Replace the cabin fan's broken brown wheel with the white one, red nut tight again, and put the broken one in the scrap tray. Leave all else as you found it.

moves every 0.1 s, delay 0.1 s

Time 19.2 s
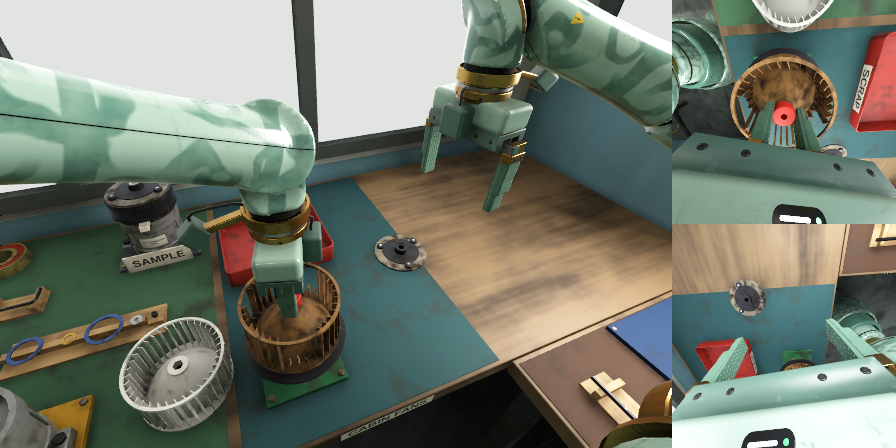C539 R549564349500600500550500413110e609536317 L490588316500600500492500600031e442509267

L500500500500504500500
L500499499500524500500
L501499498500545500500
L500499499501556500500
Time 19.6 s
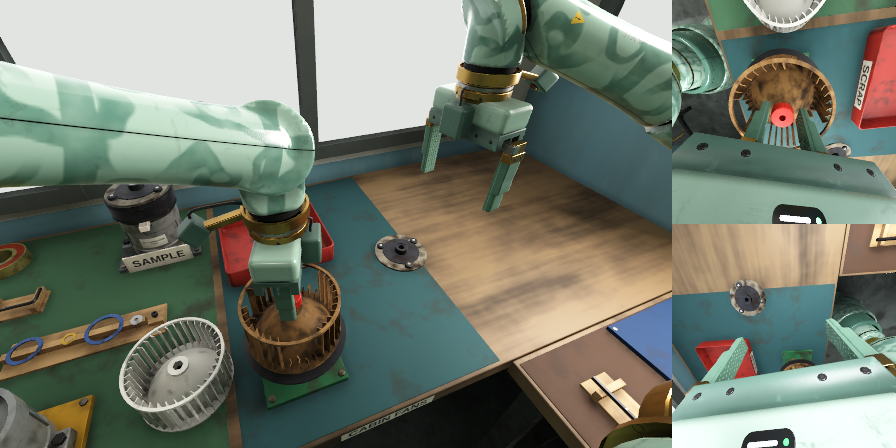C539 R549564349500600500550500413110e609536317 L489588316500600500524500597037e440512268

L500499500501558500500
L500500500500558501500
L500500499500558501500
L501500499500558500500
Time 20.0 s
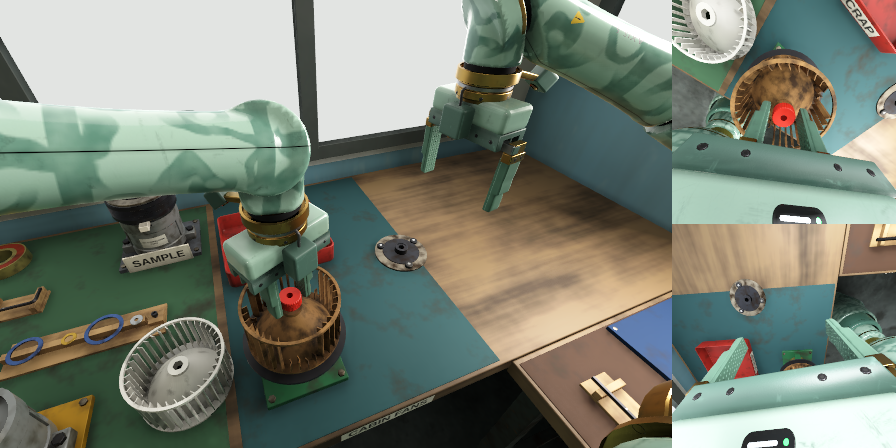C539 R549564349500600500550500413110e609536317 L489588316500600500583500556037e435521270

L500500499500558500500
L500500499501558501500
L500499500501558501500
L501499500500558500500
